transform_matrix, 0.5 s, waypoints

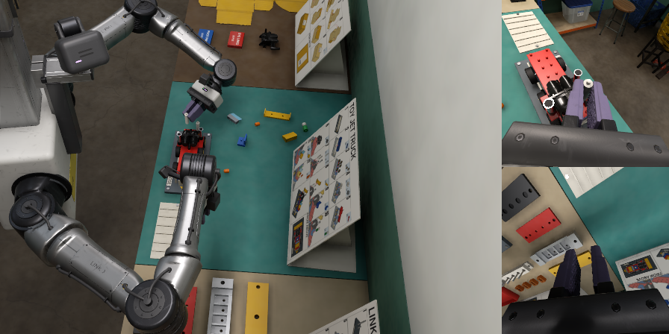R 399 -210 1028, 0 0 -100, 53 85 0, 18. L 414 221 934, -71 -59 -39, -64 77 0, 10. Base. Camera 333 -1005 2194, 14 62 -78, 99 -16 5
right matrix: -0.848 0.531 -0.001 0.399 0.531 0.848 0.001 -0.210 0.001 0.000 -1.000 1.028; gripper: 0.018
left matrix: -0.302 -0.641 -0.706 0.414 -0.250 0.768 -0.590 0.221 0.920 -0.001 -0.392 0.934; gripper: 0.010
base: 0.000 0.000 0.000

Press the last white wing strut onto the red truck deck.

right matrix: -0.848 0.531 -0.001 0.399 0.531 0.848 0.000 -0.210 0.001 -0.001 -1.000 1.028
left matrix: -0.232 -0.739 -0.633 0.409 -0.251 0.674 -0.695 0.239 0.940 -0.002 -0.342 0.895; gripper: 0.000
